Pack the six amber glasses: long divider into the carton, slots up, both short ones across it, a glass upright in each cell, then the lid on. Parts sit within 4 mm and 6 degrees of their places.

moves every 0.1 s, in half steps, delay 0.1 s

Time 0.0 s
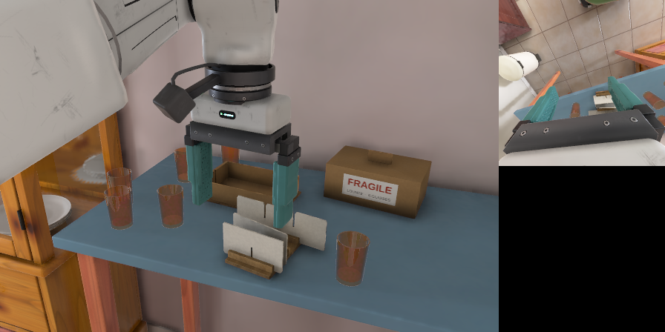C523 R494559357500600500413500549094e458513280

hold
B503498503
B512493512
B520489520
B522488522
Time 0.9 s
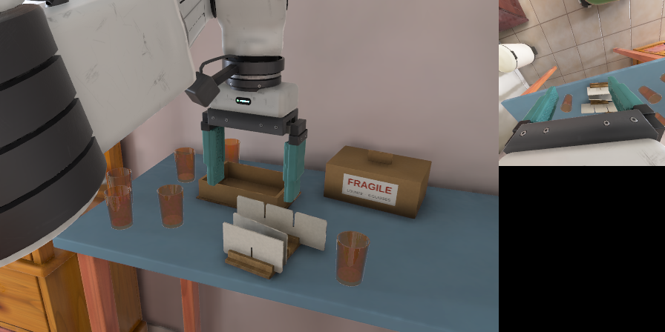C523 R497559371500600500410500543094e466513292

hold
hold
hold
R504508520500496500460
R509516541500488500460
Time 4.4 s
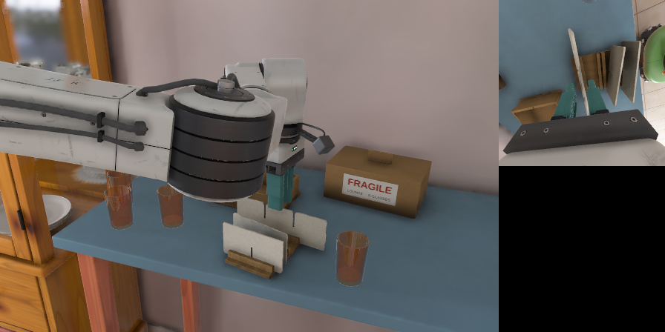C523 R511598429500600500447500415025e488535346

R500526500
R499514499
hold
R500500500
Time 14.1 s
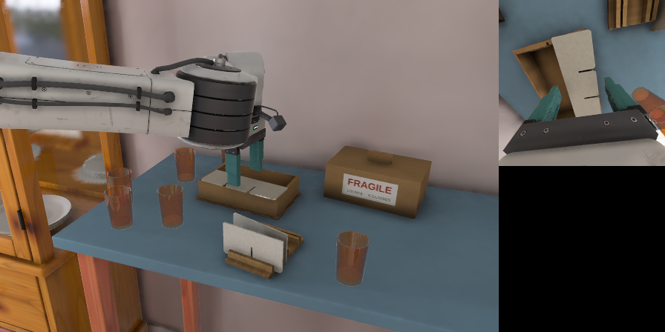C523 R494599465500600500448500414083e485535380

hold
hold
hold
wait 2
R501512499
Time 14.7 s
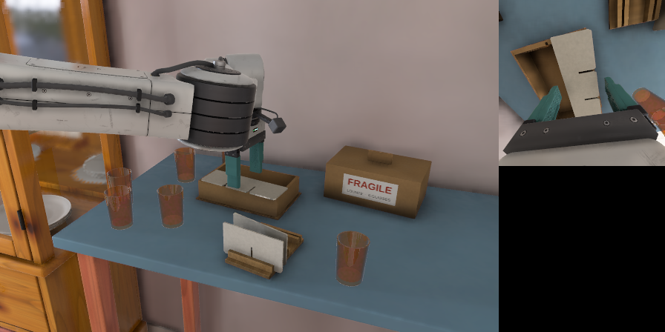C523 R494600465500600500448500414083e485535380

R501524499
R499526499
R499518499
hold
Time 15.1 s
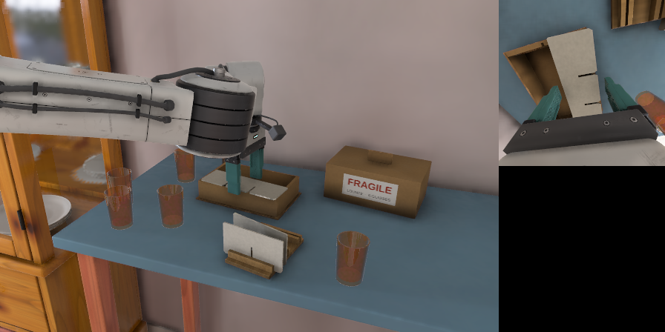C523 R494604465500600500448500414083e484538380

hold
hold
R500500500500498500477
hold
hold
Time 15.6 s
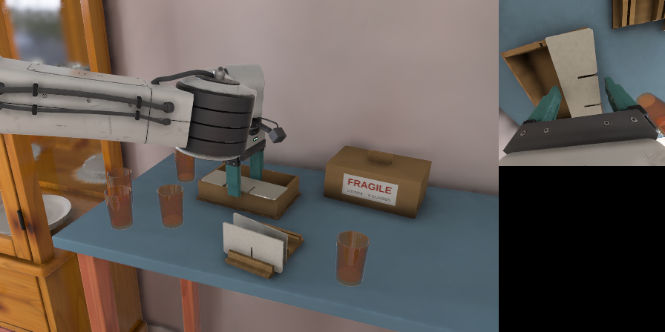C523 R494605465500600500449500414083e484538380

hold
R500498500
hold
hold
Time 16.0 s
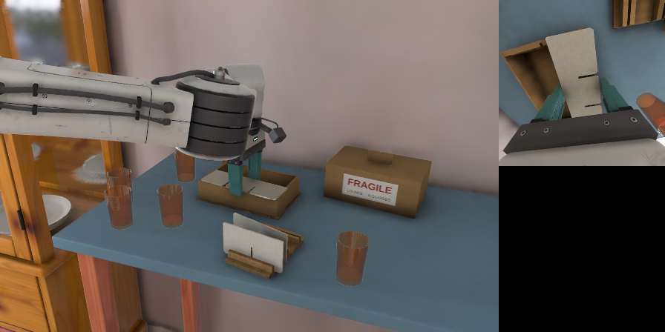C523 R494605465500600500449500414064e484538380

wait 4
R497496495
R492494491500496500500
R491494486500494500500
R488498487500492500500
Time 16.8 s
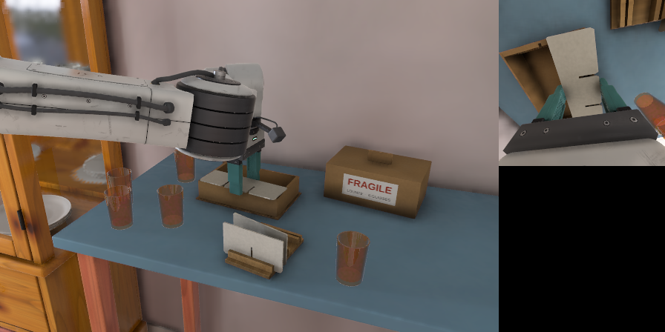C523 R493604464500600500450500413063e485538378

R491502486500492500500
R492504488
R495504493
hold
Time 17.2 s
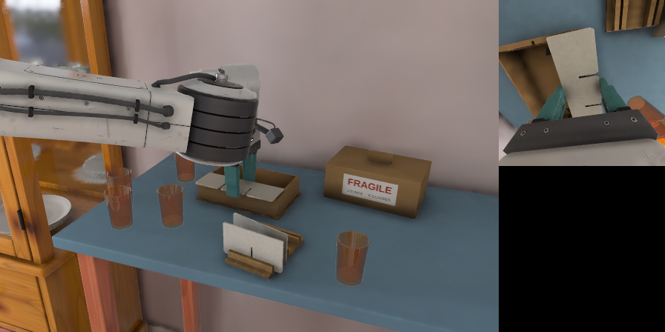C523 R492604461501600500454500411063e485539376

hold
hold
R500496500
hold
R499496499
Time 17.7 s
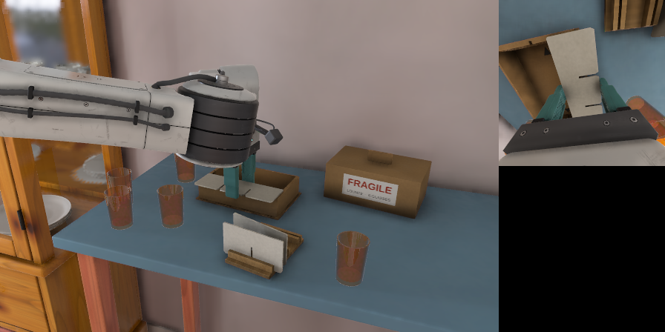C523 R491604461500600500454500411063e485539375

R497498497
R497500497
R499502499
hold
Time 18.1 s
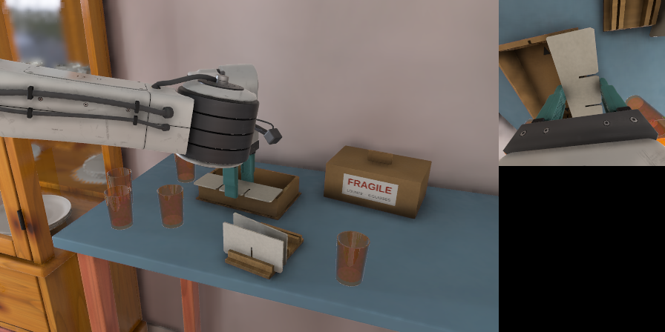C523 R491604461500600500454500411063e485539375

hold
R500500500
hold
hold
hold
R500500500500500500519
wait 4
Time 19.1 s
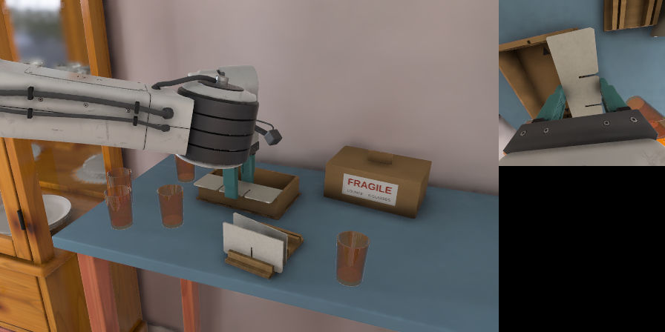C523 R491605461500600500454500411064e485539375

hold
hold
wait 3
R500498500503500500500
R499496499507500498500
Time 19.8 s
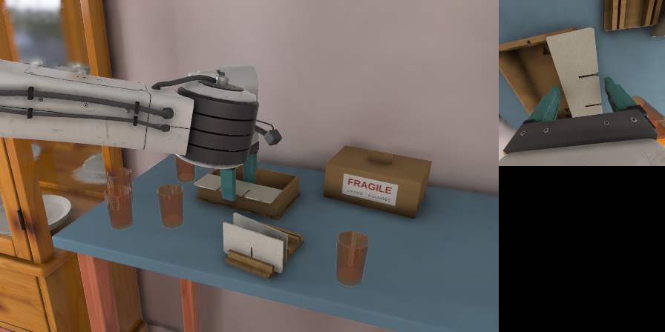C523 R491605461500600500454500411082e485539375

R500496500512500495500e506500476
R500496500518500489500
R501494501523500486500
R500494500529500486500
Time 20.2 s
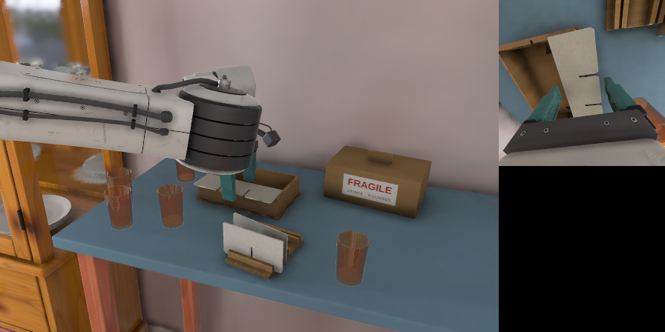C523 R491604461505600508454509412082e486540370

R501494501532500485500
R499492501532500485500
R499492501532500483500
R500492500532500483500
